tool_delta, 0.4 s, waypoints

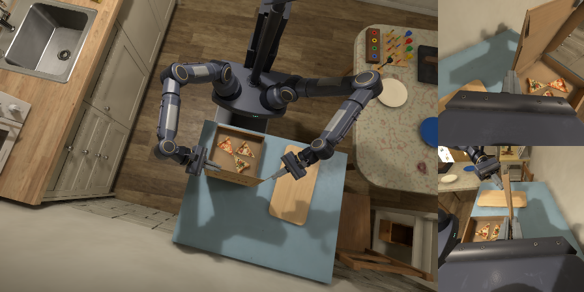R -6 827 73, 83 49 -26, -25 -9 -96, 5. L 245 904 44, -70 55 -45, -52 2 85, 0. Base. Camera 1969, 0 98 20, 100 0 0

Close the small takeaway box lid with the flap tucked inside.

R497502502499500501495 L519489497496497500501 B500500500
